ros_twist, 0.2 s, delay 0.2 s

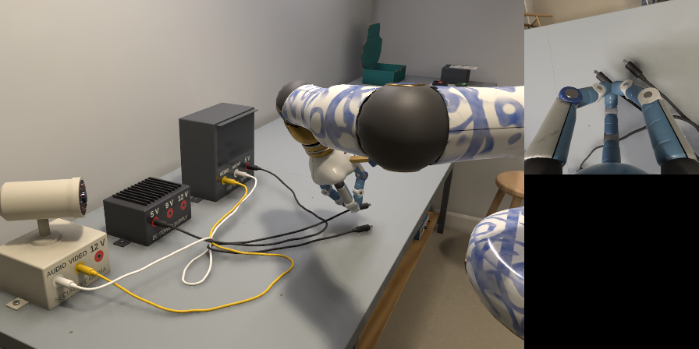R 454 -107 48, -29 -46 -84, 46 71 -54, 0, tips 0 -8 146, 6 3 146, -7 3 146. Base. Camera 187 771 455, 44 -82 -36, -88 -47 1

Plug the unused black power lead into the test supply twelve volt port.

twist: {linear: {x: 0.000, y: 0.000, z: 0.000}, angular: {x: 0.00, y: 0.00, z: 0.00}}
gripper: {position: 0.000}
thumb: {thumb_x: 0.000, thumb_y: 0.011, thumb_z: -0.008}
index: {index_x: -0.013, index_y: -0.006, index_z: -0.010}
middle: {middle_x: 0.011, middle_y: -0.006, middle_z: -0.010}
cmd_vel: {linear: {x: 0.000, y: 0.000}, angular: {z: 0.00}}
